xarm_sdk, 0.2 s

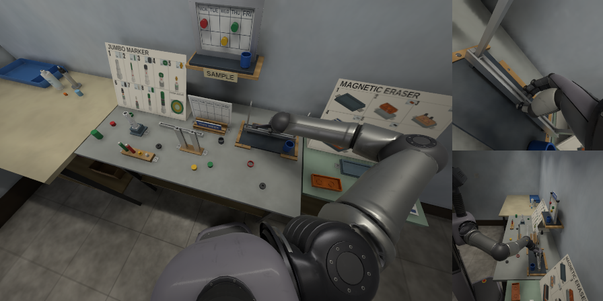R 506 -306 850, 1 1 -100, 86 -50 0, 11, tips 13 27 105, 20 50 105, 5 52 105, -8 36 47. Base. Head -12 59. Camera 117 -16 1412, 50 -10 -86, -20 -98 0
arm.set_servo_cartesian([505.9, -306.3, 850.1, 179.9, -0.6, 59.7])
arm.set_gripper_position(120)
arm.move_thumb(12.8, 27.1, 104.5)
arm.move_index(20.4, 50.4, 105.2)
arm.move_middle(5.1, 51.7, 104.9)
arm.move_ring(-8.2, 35.6, 47.0)
base.move(0.0, 0.0, 0.0)
head.move(-11.8, 58.9)

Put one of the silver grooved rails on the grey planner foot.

arm.set_servo_cartesian([505.6, -306.0, 831.2, 179.8, -0.7, 59.7])
arm.set_gripper_position(0)
arm.move_thumb(15.5, 41.2, 100.2)
arm.move_index(19.0, 42.1, 102.2)
arm.move_middle(5.3, 45.9, 102.3)
arm.move_ring(-8.1, 35.7, 46.9)
base.move(0.0, 0.1, 0.0)
